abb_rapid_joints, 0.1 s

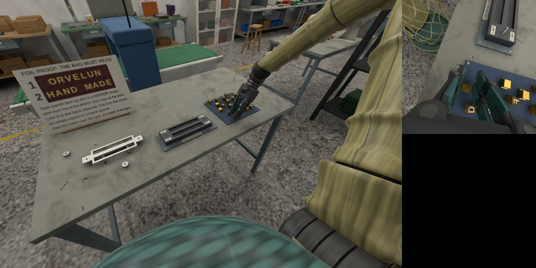R joints 148 34 -9 103 1 -55 -125, 654 -425 51, -9 49 -87, 98 19 1, 25. Torso joints 512. Base. Camera 126 -29 542, 65 -25 -72, -36 -93 0
MoveAbsJ [148.2,34.1,-8.5,102.7,1.2,-54.8,-125.4], vmax, fine, tool0;
g_MoveTo 25.2;
Set_torso [511.8];
Set_base [0.0,0.0,0.0];

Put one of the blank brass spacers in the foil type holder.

MoveAbsJ [147.8,34.3,-8.4,102.7,1.1,-54.4,-125.6], vmax, fine, tool0;
Set_base [0.1,0.0,0.0];
